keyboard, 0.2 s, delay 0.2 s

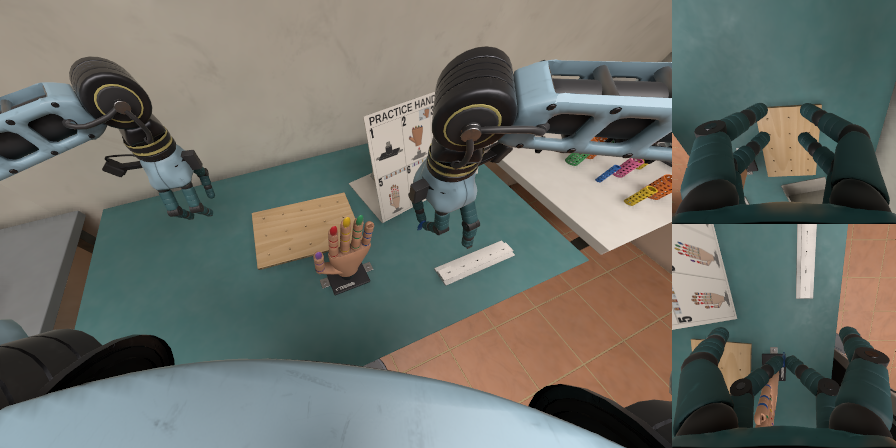R 177 328 235, 22 97 9, 37 0 -93, 112, tips 19 -66 131, 19 66 131, -19 8 131, -19 -8 132. L -286 367 296, 0 100 0, -21 0 98, 33, tips 19 24 131, 19 -25 131, -19 -24 131, -19 24 131. Base. Camera 566, 0 83 55, 100 0 0

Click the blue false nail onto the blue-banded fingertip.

R> a26 r6 s3 L> x1
